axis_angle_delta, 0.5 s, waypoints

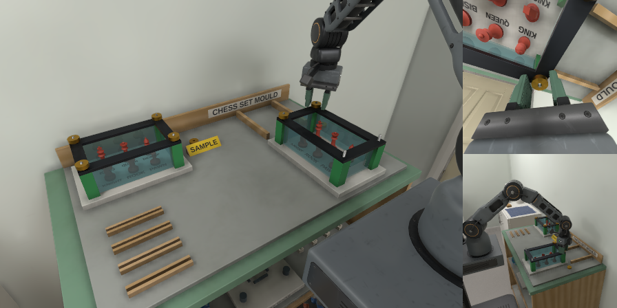R 544 -184 121, -1 2 -100, 84 54 1, 34. Base. Camera 11 418 495, 70 -41 -58, -52 -85 -1

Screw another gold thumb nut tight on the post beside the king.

position: -0.2 0.1 0.0; rotation: -0.04 -0.05 -1.00 0.3; gripper: 3.1
base: 0.0 0.0 0.0
